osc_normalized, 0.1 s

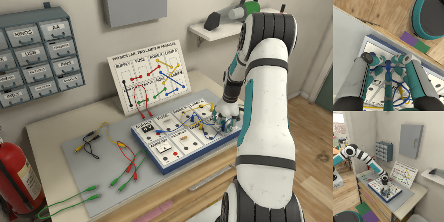R 508 -381 78, 0 0 -100, 40 92 0, 33, tips 0 -25 147, 23 -7 147, 13 20 147, -14 20 147, -22 -7 146. Base. Camera -35 255 811, 66 -41 -63, -52 -85 1

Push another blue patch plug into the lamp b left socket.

[0.000, 0.000, 0.000, 0.000, 0.000, 0.000, 0.58, 0.000, 0.006, 0.001, 0.000, 0.000, 0.000, 0.000, 0.000, 0.000, 0.000, 0.000, 0.000, 0.000, 0.000, 0.000, 0.000, 0.000, 0.000]
